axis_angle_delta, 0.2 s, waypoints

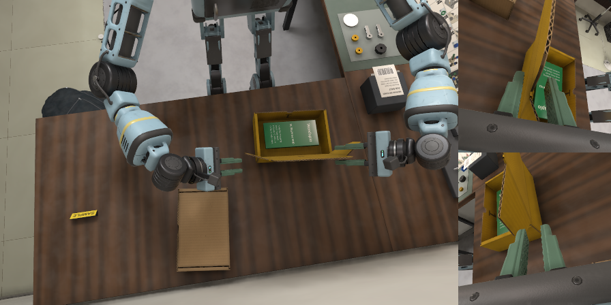R 560 -112 158, -8 83 -56, 95 -11 -29, 18. L 584 164 204, -24 -79 -56, -96 9 28, 28. Base. Camera 747 -172 1008, -26 5 -96, 16 99 1

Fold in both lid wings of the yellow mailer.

right position: 0.3 0.7 -0.2; rotation: -0.02 0.04 1.00 0.4
left position: -0.2 -0.5 -0.4; rotation: 0.09 0.02 1.00 0.4; gripper: 1.5
base: 0.0 0.0 0.0
